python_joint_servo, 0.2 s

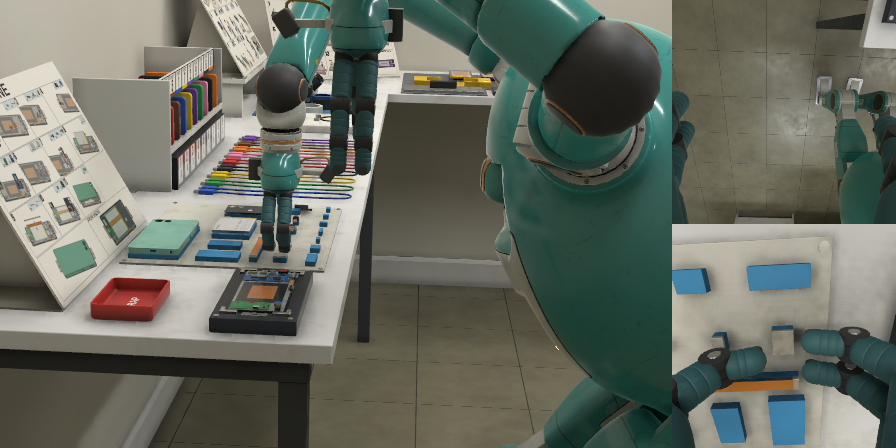R joints 147 53 -122 113 -71 53 165, 460 -95 785, 0 0 -100, -1 100 0, 22, tips 0 -20 129, 12 19 130, -12 19 131. L joints 133 117 -63 122 -55 115 -47, 321 382 1038, 0 0 -100, 0 -100 0, 126, tips 0 75 145, 12 -74 147, -12 -74 147. Torso joints 337. Base. Camera 250 1468 1251, 8 -96 -26, -100 -9 2
right.servo_j([2.557, 0.921, -2.129, 1.980, -1.237, 0.932, 2.874])
right.gripper.move(0.022)
right.move_thumb(0.000, -0.020, 0.129)
right.move_index(0.012, 0.019, 0.130)
right.move_middle(-0.012, 0.019, 0.131)
left.servo_j([2.320, 2.049, -1.105, 2.123, -0.962, 2.007, -0.821])
left.gripper.move(0.126)
left.move_thumb(0.000, 0.075, 0.145)
left.move_index(0.012, -0.074, 0.147)
left.move_middle(-0.012, -0.074, 0.147)
torso.move(0.337)
base.move(0.000, 0.000, 0.000)

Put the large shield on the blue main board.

right.servo_j([2.547, 0.915, -2.135, 1.974, -1.235, 0.927, 2.868])
right.move_middle(-0.012, 0.019, 0.130)
left.servo_j([2.317, 2.050, -1.109, 2.127, -0.965, 2.003, -0.823])
torso.move(0.338)
